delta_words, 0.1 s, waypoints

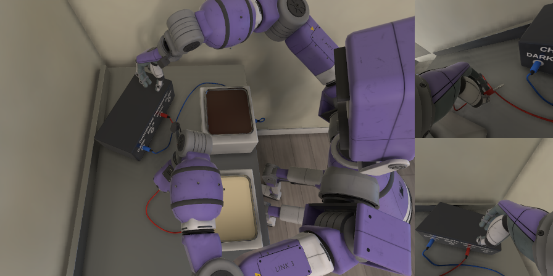R -152 551 396, -8 97 -24, -86 6 51, 24, tips 15 27 125, 23 66 125, 6 66 126, -10 40 66. L -98 693 141, 4 100 9, 75 -9 66, 6, tips 15 -35 124, 24 -59 125, 6 -55 125, -10 -42 57. Base. Camera 749, 3 93 38, 100 -3 0

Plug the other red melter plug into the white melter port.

R right 0 open 1t500500500i500499501m500501500r500500500 L right 8 up 15 away 54 tipaway 6 ccw 1 tipright 6 close 6t502479492i498509497m500509495r500500500 B500501500
